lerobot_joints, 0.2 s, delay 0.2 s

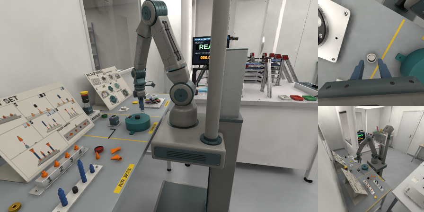R joints 3 16 -26 138 14 28 -72, 350 -150 45, 0 -1 -100, -52 86 0, 37. Torso joints 512. Base. Camera -36 757 420, 26 -90 -35, -96 -26 -5
{"j1.pos": 3.2, "j2.pos": 15.7, "j3.pos": -26.2, "j4.pos": 138.1, "j5.pos": 14.0, "j6.pos": 28.3, "j7.pos": -71.9, "grip.pos": 34, "t1.pos": 512.0, "forward.pos": 0.0, "left.pos": 0.0, "turn_left.pos": 0.0}

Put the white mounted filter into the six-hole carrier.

{"j1.pos": 3.4, "j2.pos": 15.8, "j3.pos": -25.9, "j4.pos": 138.2, "j5.pos": 14.4, "j6.pos": 28.2, "j7.pos": -72.3, "grip.pos": 34, "t1.pos": 512.1, "forward.pos": 0.0, "left.pos": 0.0, "turn_left.pos": 0.0}
